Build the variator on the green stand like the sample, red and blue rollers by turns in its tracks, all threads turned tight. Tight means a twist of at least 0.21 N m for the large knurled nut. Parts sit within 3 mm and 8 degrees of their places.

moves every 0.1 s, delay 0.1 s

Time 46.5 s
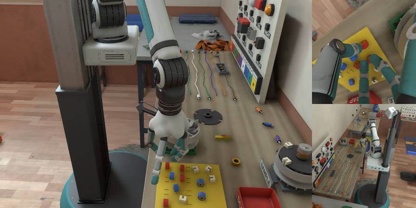C531 R510630389500600500600500498021t500482646i608465633m511515647r489515647l387463629e481497456

R500514501t500502500i504498496m499498500r501499500
R500508502t500505500m497496500r503496500
hold
R499500501t500505500m497495500r503496500
Rt500505500m497495500r503496500
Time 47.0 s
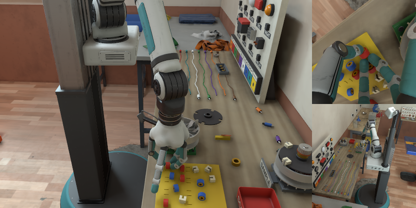C531 R511637389500600501600500498014t500485647i610464632m509512647r491513647l387463629e482501454

Rt500500499m500499499r502497500
Rt500504498i502500498m497497497r502497498l502501502
Rt500504497i500501500l505502504
Ri499501501r501498498l506502505
Ri499500501m498497498l506502505
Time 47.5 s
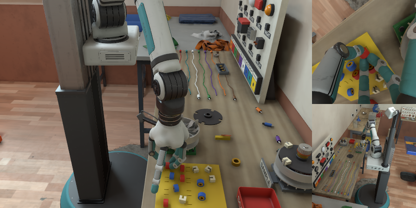C531 R510637389500600501600500498011t500486647i609465633m508511647r493511647l389464631e482501453

Rl505501504
R500497501l505501504
R500487501
R500474501
R500459503
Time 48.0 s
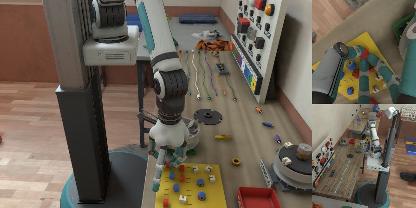C531 R510635389500600500600500498011t500487647i607465634m508511647r492511647l397466637e482500454

R500451506i499500501
R504455517500500499500
R509464530501500499500
R513473541
R515480548502500500500
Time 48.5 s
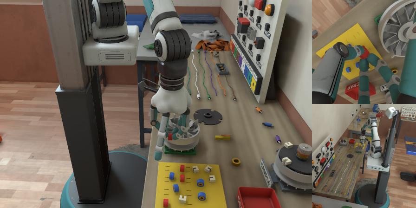C531 R513613396501600501600499498011t500487647i607465635m508511647r492511647l398467638e478486468

R516483550
R515486548502500500500
R512497539
R508510528
R504525515m499496498l501501500
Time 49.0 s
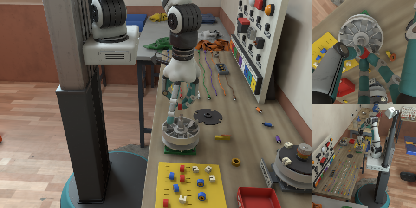C531 R521605421501600502600499497011t500487647i607465635m508511647r492511647l398467638e477477484

R502535506
R500534501
R499525500
R499513501
hold
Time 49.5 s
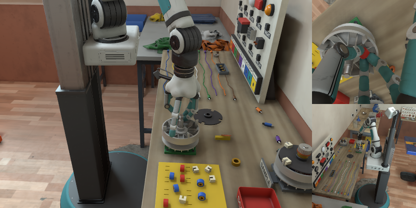C531 R522621425501600503600499497011t500486647i606465635m508511647r492511647l399467638e482482478

hold
R499499500
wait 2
R500499500
Rm499497499r501497498
hold
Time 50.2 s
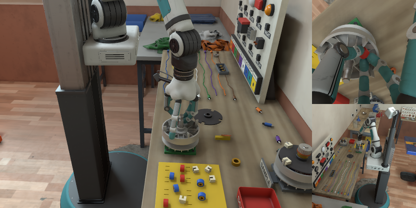C531 R522622425501600503600499497011t500486647i606465635m508511647r492511647l399467638e483482477

R499499500
hold
hold
R499500501499502499500
R499502501497503499500
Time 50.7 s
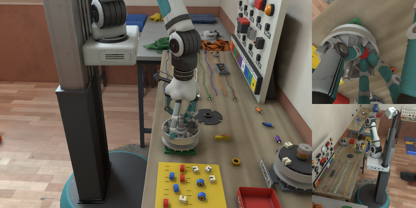C531 R522622425501600503600499497011t500486647i606465635m508511647r492511646l399467638e483482477

R499505501
R499507501499501500500
hold
hold
hold
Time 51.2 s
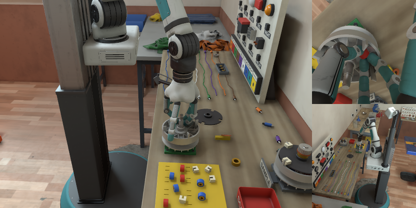C531 R522624425502600500600498494011t500486647i606465635m508511647r492511646l399467638e483483477

Rt500503499m499498499r501498499
R500500500501500500500t500501500m500499500r500499500
Rt500499500m500501500r500501500
Rm501501500
Rt500499499m501502500r499501500
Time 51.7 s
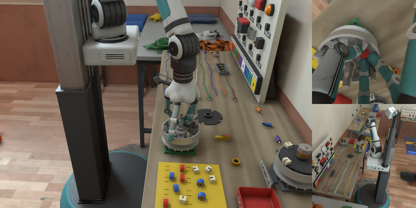C531 R522625425502600501600498494012t500485647i606465635m509510647r492511647l399467638e483483477

Rr499501500
Rt500498500m501502500r498502500
R499497501m501501500
R499485501t500496500m502503500r497503500
R499472500499500500500t500497500i502499498r498502500l496499498
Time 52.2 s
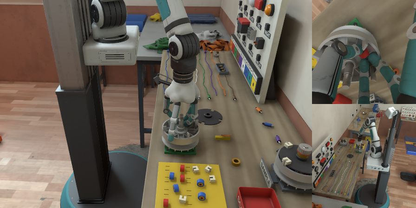C531 R522624425502600501600499494016t500484646i606465635m510513647r491513646l399467638e483483477

R499460499i504499496l493498495
R499456496i505499495l492497494
R497469484500498500500i505499496l493497494
R496488470500497500500
R495505457500495500500l497499497
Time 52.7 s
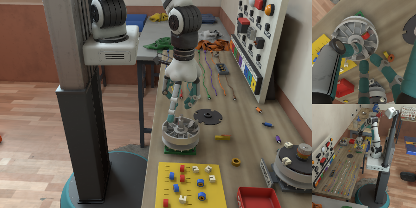C531 R521606422502600500600498495022t500481646i611464631m512515647r489515646l391465632e477477485

R494516449500493501500
R493521446500492501500
R493521445499492500500
R493520446499493500500
R493520447499493500500
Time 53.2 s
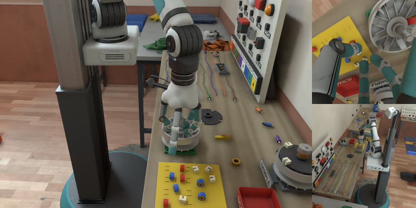C531 R518614394501600501600499508022t500481646i612464630m512515647r489515646l388464629e481489466

R493520449499493500500i500500499
R494519454499495500500
R496520470499497500500
R498520486
R500512496i500500501
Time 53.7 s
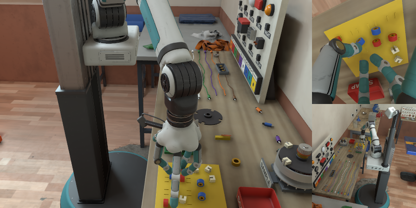C531 R515625369500600502598499518022t500481646i612464629m512515647r489515646l388464629e482508448

hold
Ri500500501
hold
R499500501
Ri501500499
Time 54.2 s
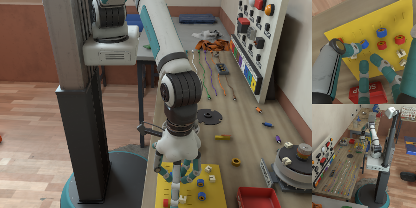C531 R515629368501600501598499518022t500481646i612464630m512515647r489515646l388464629e483510446

R500504501
R500511502i502499498
R500516502499499501500
R500516501
R500512501t500503500m497496499r502498500
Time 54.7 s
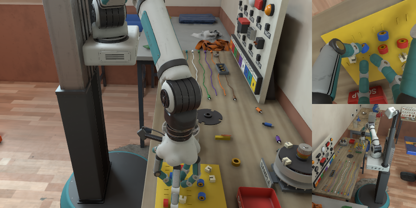C531 R515633368500600500598500519022t500481646i612464630m512515647r489515646l388464629e484512445

R500505501t500505500m496495499r503496500
Rt500505500
Rt500505500m497496500r503496500
R499499501t500505500m497496500r503496500
Rt500500499m500500499r502497500
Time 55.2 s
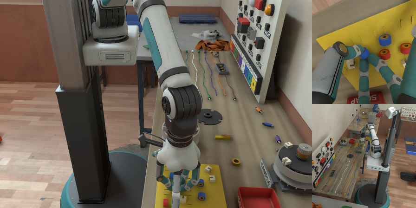C531 R515637368500600500598500519012t500486647i613463629m508511647r492512647l388464629e484514444

Rt500504498i498501501m498497498r502497498l501500502
Rt500504497i496501503l503501503
Rt500506498i495502504l505501504
Rt500505498i495502504m498497498l506502505
Rl506502505
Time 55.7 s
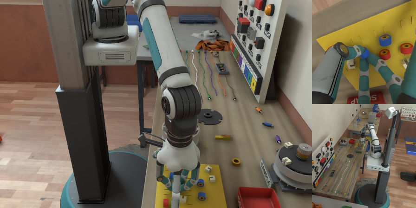C531 R515637368500600500598500519011t500486647i610464632m508511647r493511647l390464632e484514444

Ri496501503r502497498
Ri497501503l504502503
hold
R500499502i497501503l502501502
hold
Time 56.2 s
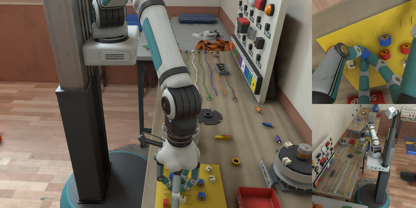C531 R515637368500600500598500519011t500487647i605466636m508511647r493511647l397467637e484514444

hold
Ri500500499
R499497501i501499499l499499499
R499486501500501500500i500500499
R500472503500503500500
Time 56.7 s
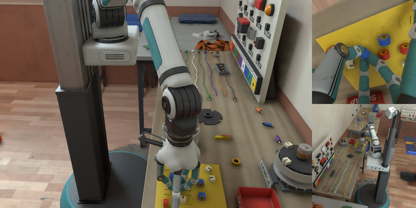C531 R515637368500600500598500519011t500487647i602467638m508511647r493511647l398467638e484514445

R500459509500511500500
R499452519500520500500
R499454531499526500500
R499462541499530501500
R499471549500532501500
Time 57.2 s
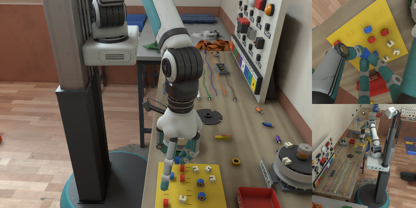C531 R515616376500600499600500492011t500487647i602467637m508511647r493511647l397466637e481498456

R500480553500532501500
R500491554500531501500
R500502551499529500500
R499518540499525500500
R499531527500520500500
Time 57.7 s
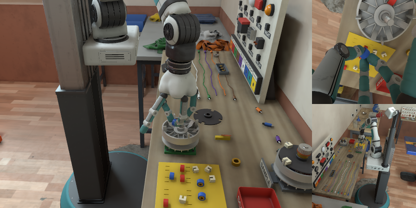C531 R515608404498600498578500437011t500487647i602467637m508511647r493511647l397466637e478482475

R500533514501512500500
R500527506501505500500
R499514502
R499504501
hold
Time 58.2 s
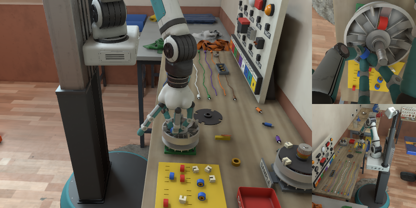C531 R515622411497600499564501423011t500487647i602467637m508511647r493511647l397466637e481485472

hold
R499499500
R499500499i499500501m499496499r501496499l501501500
R499503500
R499506500r501496498l501501501
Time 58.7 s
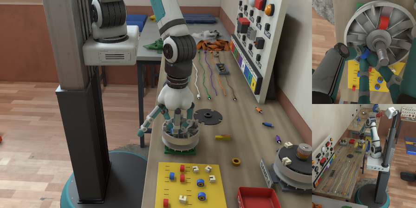C531 R515623411497600499564501423011t500487647i602467637m508511647r492511647l398467638e481485472

hold
hold
R500499501
hold
Rt500504498m499497499r501498499
Rt500501500m500499500r500499500
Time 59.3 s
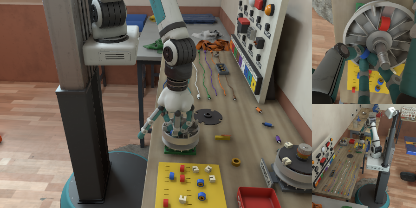C531 R515624411497600499564501423010t500486647i601467638m508510647r492511647l398467638e482486471

Rt500499500m500501500r500501500
R499499501501501499500m501501500
Rr499501500
R499499500500500500500t500499500m501501500
Rt500497500m502502500r498502500
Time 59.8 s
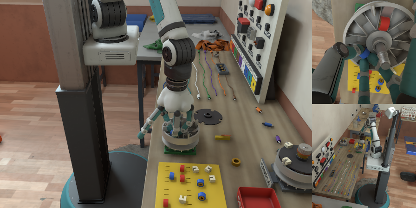C531 R515624411498600500563501422013t500485648i601467638m509512648r492512647l398467638e482486470

Ri501500500m502502500l499500499
Rt500499499i506498496m501502499l494498496
Ri508497494m500501499l492497493
Ri508497493l492497493
R500498501t500499500m501501500r499501500
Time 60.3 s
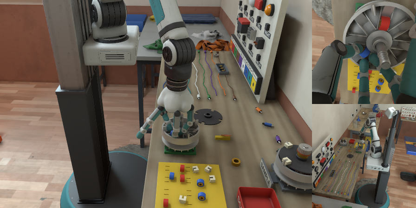C531 R515624411498600499563501423018t500483647i606465635m510513647r490514647l394466635e482486470

R500488499500501500500t500498500i504499497m501502500l496499497
R502478494500504500500l498499498
R507479482500510499500
R513487470500517499500
R517495459500524500500l497499497
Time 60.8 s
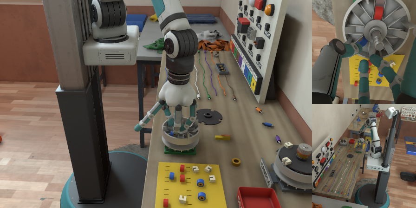C531 R517617407498600499557501418021t500481647i612463630m511515647r490515647l389464631e481485472

R520501452499529500500l496499496
R521503450499530499500i500500499
R521504452499529498500
R517512459499526499500i501500499
R513522468499522499500
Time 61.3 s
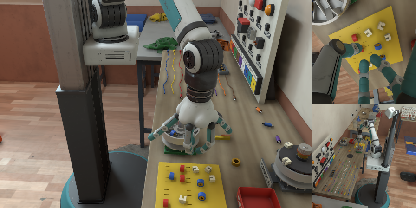C531 R528618381499600500509500400021t500481647i612464630m511515647r490515647l390464632e487500457

R507525482499513499500
R502522493499505499500
R500512500
R499503501
R499499501500500500500
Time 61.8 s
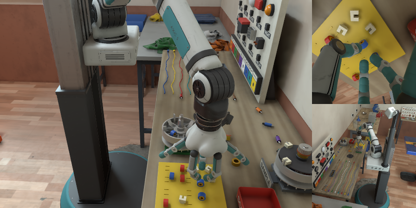C531 R532629372500600500486500401021t500481647i613463629m511515647r490515647l391465632e491513449

hold
hold
R499507501
R499515501
R499517501499500499500
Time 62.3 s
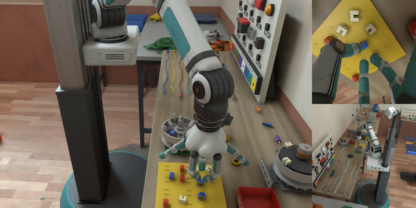C531 R532630372500600500486500401021t500481647i613463629m511515647r490515647l391465632e491513448

R499514501t500502500m499499500r501498500l497499497
R499508501t500505500m497496500r503495500
R499503501500500500500t500505500
Rt500505500m497496500r504495499
Rt500505500m497495500
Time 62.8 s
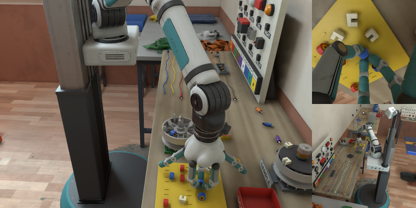C531 R532637372500600500486500401014t500485647i613463629m509513647r491512647l391465632e492517447

Rt500500499m497495500r501499499
Rt500503498i499500501m499498498r502497498
Rt500505497i496501504m498497497r503495497l499500499
R500499501i494502505m499499498r502496498l501500500
Ri494502505l501500501
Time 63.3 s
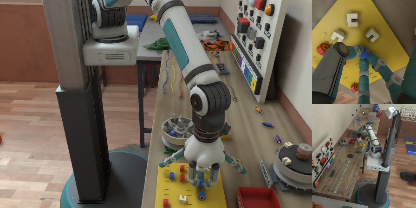C531 R532637372500600500486500401011t500486647i612464630m508511647r493510647l391465633e492517447

Rt500504498m498498498
R499497501i495502504m498497498l499500499
R498485503500501500500
R497473508500503500500
R492466523500508500500i498501502l502501502
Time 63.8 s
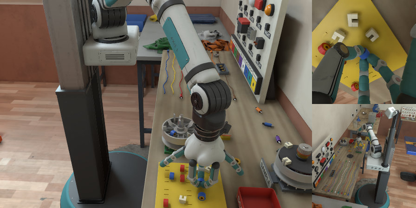C531 R532635372500600500486500401011t500486647i604466636m508511647r493510647l393465635e492515447

R487466537500514500500l504501503
R484468546500519500500l503501502
R484472550500521500500i501499499m499497499l500499500
R484474551501521500500l501500500
R483474551501521500500
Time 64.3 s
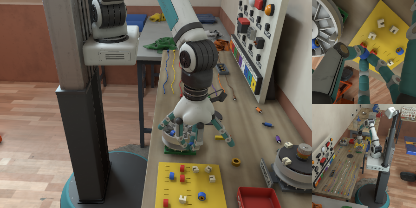C531 R525618392500600499459499409011t500486647i602467638m508511647r493510647l396466637e485493463

R483474550501521500500l501500500
R484476549501520500500l501501501
R486486542501515500500
R489500532501510500500
R494520518501505501500
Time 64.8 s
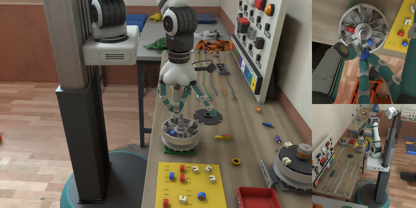C531 R517606418501600499429500430011t500486647i604466637m508511647r493510647l398467638e475477484

R498534507501502501500
R500535502
R500528500
R499515501
R499504501
